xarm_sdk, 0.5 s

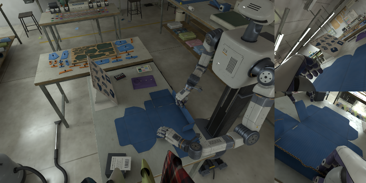R 341 -47 836, -7 22 -97, 100 4 -6, 0, tips 16 36 122, 21 48 125, 3 48 123, -12 47 121, -28 49 109. L 582 143 865, 33 -56 -76, -38 66 -65, 53, tips 15 -12 124, 21 -80 125, 4 -81 125, -12 -81 122, -27 -83 109. Base. Camera 877 608 1799, -19 -68 -71, -95 31 -4
right.set_servo_cartesian([341.0, -46.6, 835.5, -176.5, -12.6, 91.4])
right.set_gripper_position(0)
right.move_thumb(16.2, 36.3, 122.3)
right.move_index(21.1, 48.0, 124.9)
right.move_middle(3.1, 47.8, 123.2)
right.move_ring(-12.0, 47.1, 121.0)
right.move_little(-27.8, 49.2, 109.1)
left.set_servo_cartesian([581.7, 143.0, 864.6, -139.6, 0.1, -149.7])
left.set_gripper_position(468)
left.move_thumb(15.2, -12.4, 124.4)
left.move_index(20.8, -80.0, 125.3)
left.move_middle(3.9, -80.6, 124.9)
left.move_ring(-12.2, -80.8, 121.5)
left.move_little(-27.5, -82.8, 109.5)
base.move(0.0, 0.0, 0.0)

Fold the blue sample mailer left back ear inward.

right.set_servo_cartesian([339.6, -47.3, 823.7, -175.6, -12.1, 91.1])
right.move_thumb(20.8, 72.4, 102.5)
right.move_index(17.8, 24.2, 111.9)
right.move_middle(5.2, 39.1, 118.1)
right.move_ring(-11.2, 42.8, 119.0)
left.set_servo_cartesian([586.9, 65.7, 856.9, -148.0, 0.1, -149.7])
left.set_gripper_position(450)
left.move_thumb(15.7, -14.0, 124.4)
left.move_index(20.8, -79.9, 125.3)
left.move_middle(3.9, -81.0, 125.0)
left.move_ring(-12.3, -80.7, 121.5)
base.move(0.0, -0.1, 0.0)
